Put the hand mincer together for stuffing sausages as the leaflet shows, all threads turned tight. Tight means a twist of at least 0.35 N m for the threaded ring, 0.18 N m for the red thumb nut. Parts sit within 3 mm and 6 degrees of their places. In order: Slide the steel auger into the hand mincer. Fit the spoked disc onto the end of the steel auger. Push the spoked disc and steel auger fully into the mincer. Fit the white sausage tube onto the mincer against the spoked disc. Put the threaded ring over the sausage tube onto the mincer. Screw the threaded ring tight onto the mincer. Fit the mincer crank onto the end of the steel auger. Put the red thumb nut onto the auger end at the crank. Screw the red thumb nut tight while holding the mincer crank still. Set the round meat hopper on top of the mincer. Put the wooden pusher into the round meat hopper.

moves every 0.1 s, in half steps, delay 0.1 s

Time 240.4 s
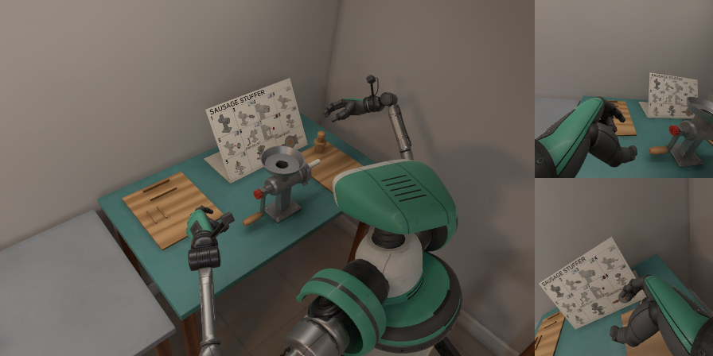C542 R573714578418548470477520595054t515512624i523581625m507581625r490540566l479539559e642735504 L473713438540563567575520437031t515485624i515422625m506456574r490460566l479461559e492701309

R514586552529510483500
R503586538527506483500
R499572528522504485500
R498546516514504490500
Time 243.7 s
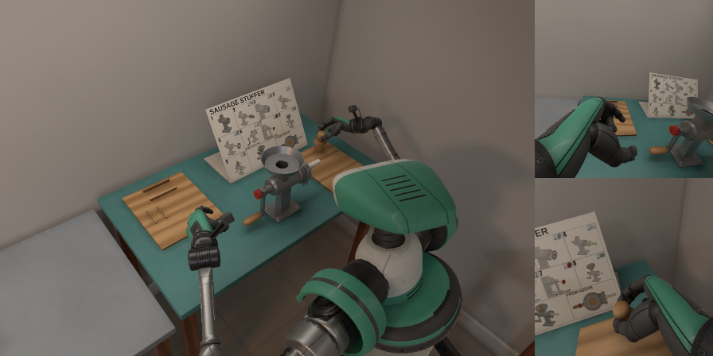C542 R568743588424564487483501599026t515525624i524565625m507567625r490540564l479539557e640745498 L473713438540563567575520437031t515485624i515422625m506456574r490460566l479461559e492701309

Rt501514497i499492498m499494498r500500497l501501497
Rr500500497
Rr500500497l500500498
Rt502515496r500500497l500500498
hold
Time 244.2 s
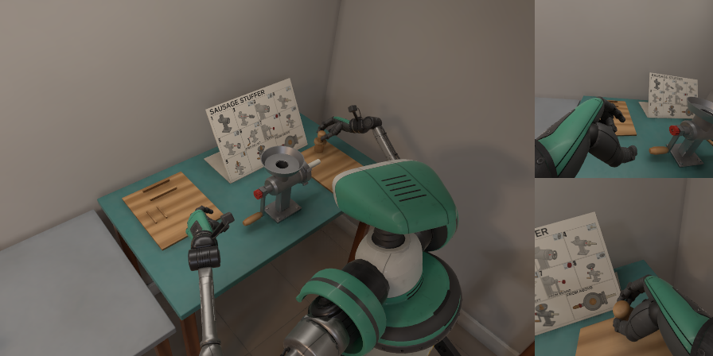C542 R568743588424564487483501599026t515525624i524565625m506567625r491540559l479540553e640745498 L473713438540563567575520437031t515485624i515422625m506456574r490460566l479461559e492701309

R508490502t502516496i498491498m500493498r500501498l500501498
R520472503
R526448499
R522426489500496502500r499501499l500501499
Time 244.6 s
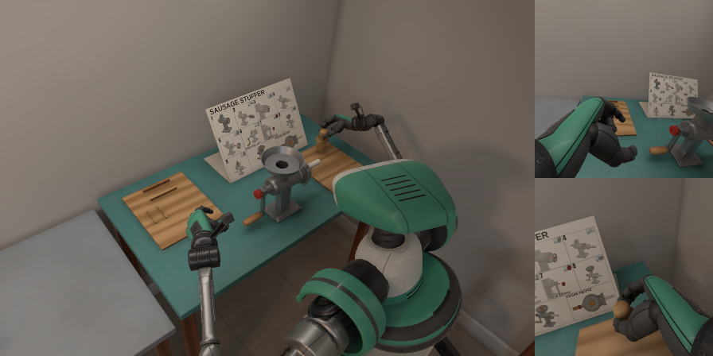C542 R571737588424564487484501599026t515526624i524565626m506567625r491541557l479541552e642743499 L473713438540563567575520437031t515485624i515422625m506456574r490460566l479461559e492701309

R505412476500492502500t502518495i499490497m500492497
R487406464500488500500t502520494i498489496m500491496r499501499
R475406457500486500500r500502499
R471408453500486500500m500491497
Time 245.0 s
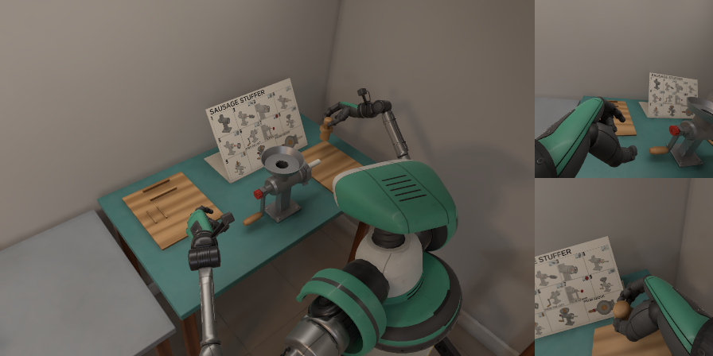C542 R570720582425564482477501597025t515526624i524565625m506566624r490541556l478542551e642738502 L473713438540563567575520437031t515485624i515422625m506456574r490460566l479461559e492701309

R468412447500486500500m500492497
R464416441498486500500
R462422437498486500500
R458428433500486500500
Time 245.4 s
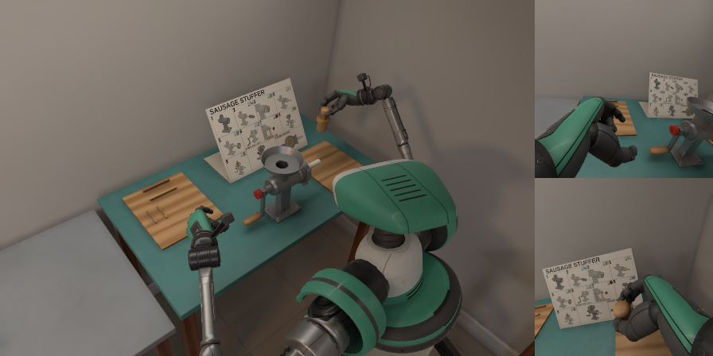C542 R562700568428564473466501594025t515526624i523565625m506566624r490543556l478542551e639728507 L473713438540563567575520437031t515485624i515422625m506456574r490460566l479461559e492701309

R456432429500486502500
R456436427500486502500
R454440423500484500500
R452442421500484500500
